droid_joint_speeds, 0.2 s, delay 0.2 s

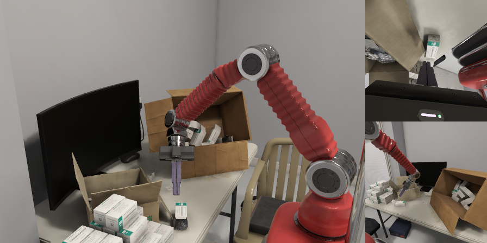R joints 10 34 101 32 72 -141, 511 53 856, -26 56 -78, -92 -40 1, 1. Camera 47 1011 1490, 40 -86 -32, -91 -42 0

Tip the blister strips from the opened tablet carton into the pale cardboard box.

[0.00, -0.01, 0.01, 0.00, 0.00, 0.00, 0.60]
